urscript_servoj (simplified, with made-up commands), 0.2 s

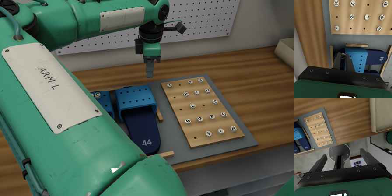R joints 124 43 -90 105 -60 104 -113, 488 -186 400, 0 0 -100, 0 -100 0, 110. L joints 101 36 -106 89 99 -80 -43, 650 194 124, 0 0 -100, -100 7 0, 15. Torso joints 597. Camera 75 304 565, 71 -13 -69, -15 -99 3
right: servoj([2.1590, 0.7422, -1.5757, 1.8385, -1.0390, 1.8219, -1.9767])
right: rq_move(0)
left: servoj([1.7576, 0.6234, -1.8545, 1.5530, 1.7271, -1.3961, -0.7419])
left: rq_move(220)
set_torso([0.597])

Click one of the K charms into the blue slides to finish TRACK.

left: servoj([1.7700, 0.7448, -1.8534, 1.6216, 1.7111, -1.4221, -0.7392])
left: rq_move(255)
